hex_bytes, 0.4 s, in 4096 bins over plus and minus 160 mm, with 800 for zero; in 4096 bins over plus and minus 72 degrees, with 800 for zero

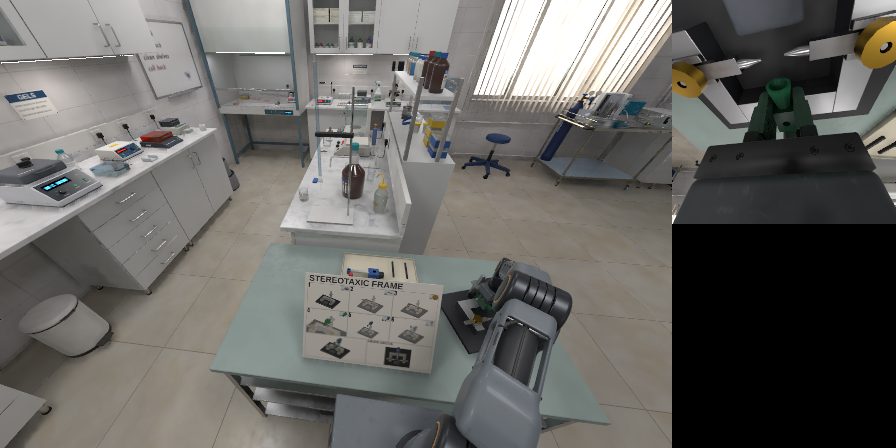R 566 764 465, 1 100 1, -98 1 -18, 23. Base. Camera 831, 0 63 77, 100 0 0

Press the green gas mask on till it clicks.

8027FB7A6800800800FFF800800800
